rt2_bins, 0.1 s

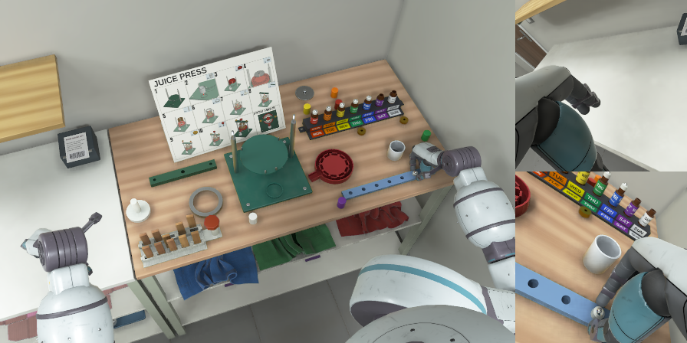R 35 -847 31, 1 0 -100, 63 -77 0, 9, tips 21 37 153, 23 78 155, 8 55 92. L 808 -33 291, 0 0 -100, -100 0 0, 119, tips 21 14 152, 30 -130 154, 6 -130 154. Base. Camera 157 163 1406, 23 -48 -84, -91 -41 -1

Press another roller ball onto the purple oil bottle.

0 128 128 128 128 128 128 246 128 129 128 128 126 128 128 128 128 128 128 128 128 128 128 0 128 128 128 128 128 128 128 128 128 128 128 128
